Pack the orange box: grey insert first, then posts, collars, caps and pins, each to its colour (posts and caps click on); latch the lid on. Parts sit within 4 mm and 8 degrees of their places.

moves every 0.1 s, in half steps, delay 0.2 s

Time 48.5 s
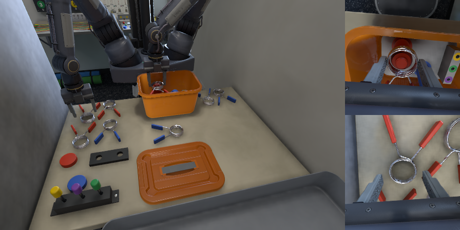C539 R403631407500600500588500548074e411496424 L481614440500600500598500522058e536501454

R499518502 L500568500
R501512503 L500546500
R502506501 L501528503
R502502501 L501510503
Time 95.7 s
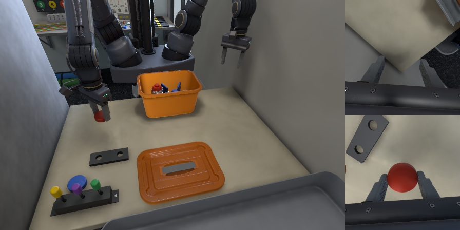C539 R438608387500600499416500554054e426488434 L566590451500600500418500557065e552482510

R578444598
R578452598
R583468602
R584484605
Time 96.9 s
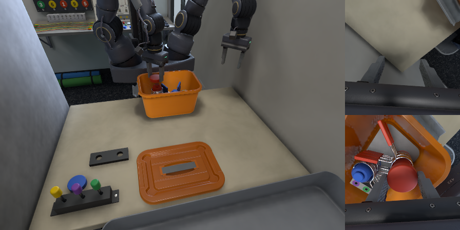C539 R481604440499600500416500554054e445479462 L567590451500600500418500557065e552482510

L497498501
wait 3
R496500500
hold
hold
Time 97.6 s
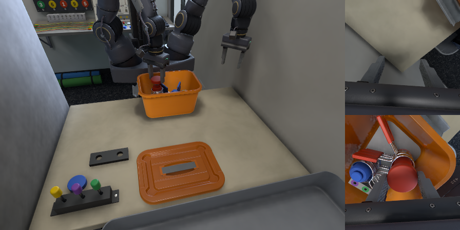C539 R481605440500600500416500554054e445480462 L566590451500600500418500557065e552482510

hold
R497508501
R497518501
R499520502
R499516502
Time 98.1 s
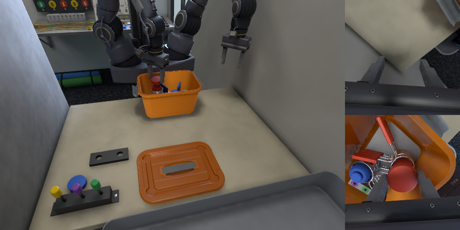C539 R481606440500600500416500554054e447480461 L566590451500600500418500557065e552482510

R497516501
R497518501
R499518502
R499516502
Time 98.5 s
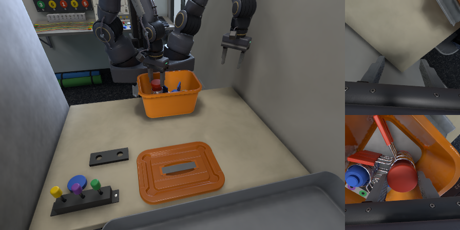C539 R481610440500600500416500554054e451482459 L566590451500600500418500557065e552482510

R499520502
R499524502
hold
hold
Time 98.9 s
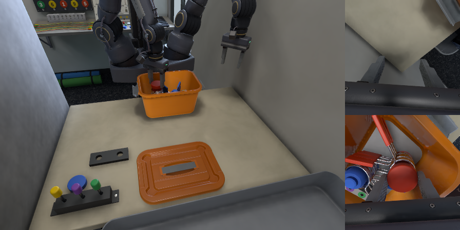C539 R481611440500600500416500554054e451482459 L566590451500600500418500557065e552482510

R497514501
R497506501
R497502501
R499500502
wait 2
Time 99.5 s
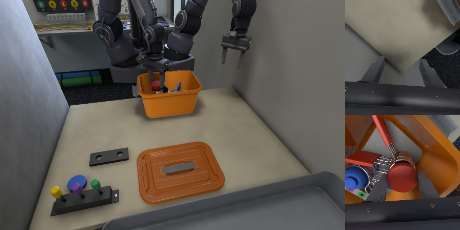C539 R481611440500600500416500554054e451482459 L566590451500600500418500557065e552482510

R499500502500500500514
hold
hold
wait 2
R497498501
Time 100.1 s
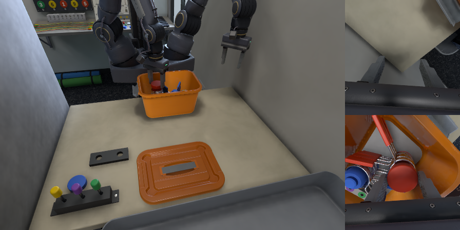C539 R481611440500600500416500554068e451482459 L566590451500600500418500557065e552482510

R497496501
R497488501
R498474499
R496446494500498500500
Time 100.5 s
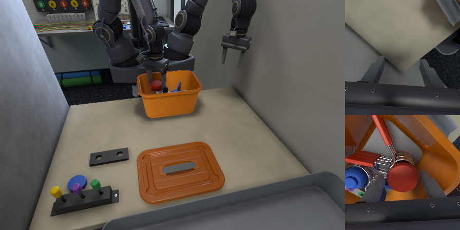C539 R481610440500600500416500554068e450482460 L566590451500600500418500557065e552482510

R488426483
R469442446500492500500
R449470405500486500500
R437488381500484500500
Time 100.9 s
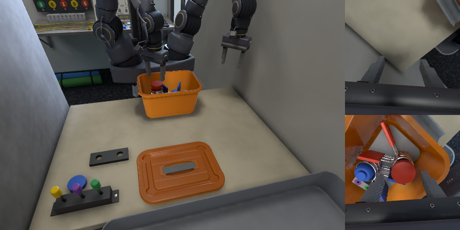C539 R478597435500600500414500551068e438478462 L566590451500600500418500557065e552482510

R437498381500484500500
R437504381500484500500
R438510384499484502500
R438524384497484501500
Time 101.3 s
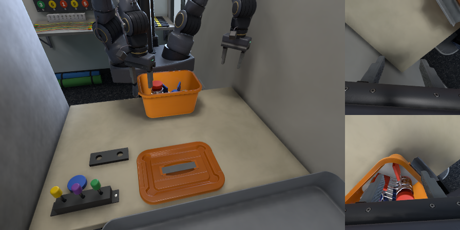C539 R466596409500600501409500541068e432480450 L566590451500600500418500557065e552482510

R441536385498484499500
R442542388498484499500
R442542388498486499500
R442544388498486499500
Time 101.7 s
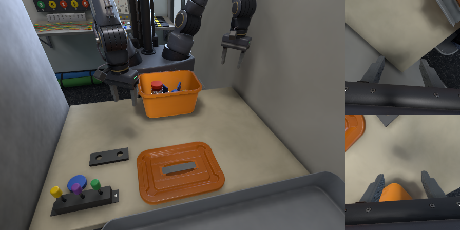C539 R453603384500600501404500530068e431488434 L566590451500600500418500557065e552482510

R441544385497484501500
R444542389497484501500
R444542389498484499500
R442544388498484499500
